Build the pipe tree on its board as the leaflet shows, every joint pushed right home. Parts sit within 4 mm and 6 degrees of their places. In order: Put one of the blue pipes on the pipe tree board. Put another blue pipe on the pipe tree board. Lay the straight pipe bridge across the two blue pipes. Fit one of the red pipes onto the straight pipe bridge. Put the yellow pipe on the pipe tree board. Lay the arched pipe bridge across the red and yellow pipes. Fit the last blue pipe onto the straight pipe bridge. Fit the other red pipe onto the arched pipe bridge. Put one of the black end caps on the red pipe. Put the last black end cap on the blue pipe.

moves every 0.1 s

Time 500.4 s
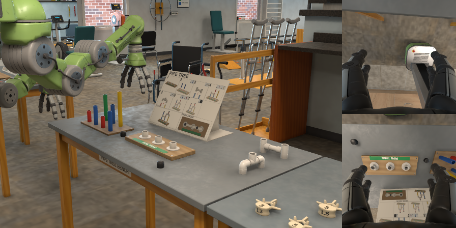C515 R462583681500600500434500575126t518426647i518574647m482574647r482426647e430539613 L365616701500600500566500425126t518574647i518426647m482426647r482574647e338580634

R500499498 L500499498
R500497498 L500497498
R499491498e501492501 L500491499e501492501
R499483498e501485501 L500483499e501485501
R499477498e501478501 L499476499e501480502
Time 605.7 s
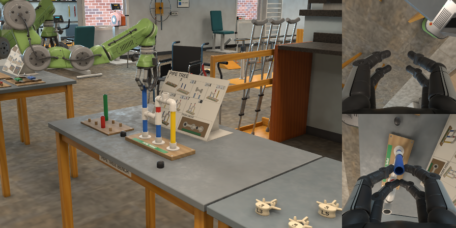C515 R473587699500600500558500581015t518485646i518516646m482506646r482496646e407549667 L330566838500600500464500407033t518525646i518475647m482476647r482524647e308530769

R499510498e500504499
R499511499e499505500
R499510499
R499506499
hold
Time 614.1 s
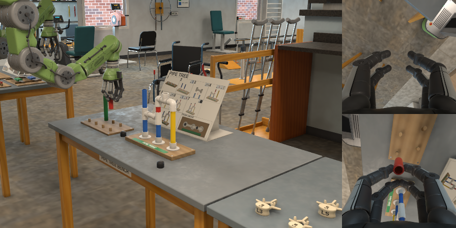C515 R433605728500600501562500579015t518484646i518515646m482506646r482496645e384570674 L330566838500600500464500407033t518525646i518475647m482476647r482524647e308530769

R528466469499502500500
R527465469
R526464469499502500500
R524463470
R524463470500502500500
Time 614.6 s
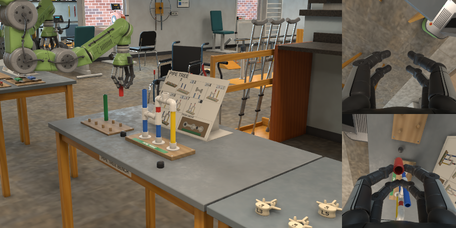C515 R447585713500600500564500577015t518484646i518515646m482506646r482496645e389553669 L330566838500600500464500407033t518525646i518475647m482476647r482524647e308530769

R527466469500502500500
R531471467499502500500
R534478466499503500500
R536483466500503499500
R537486466500503499500
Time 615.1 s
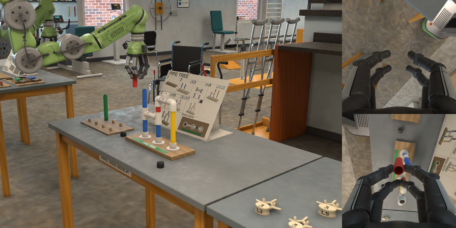C515 R465572695500600500568500573015t518484646i518515646m482506646r482496645e399538664 L330566838500600500464500407033t518525646i518475647m482476647r482524647e308530769

R538489465500503500500
R539491465500503499500
R539492466500504499500
R538494467500504499500
R537496468499504499500
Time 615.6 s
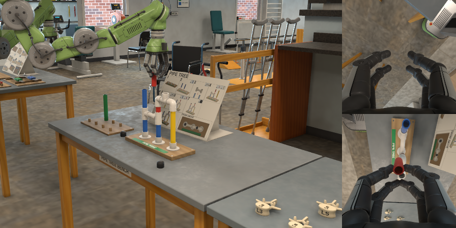C515 R487569677499600500573501569015t518484646i518515646m482506646r482496645e415532659 L330566838500600500464500407033t518525646i518475647m482476647r482524647e308530769

R532498472500504499500
R526500477500504498500
R518502484500504498500
R509503491500503499500
R503502496
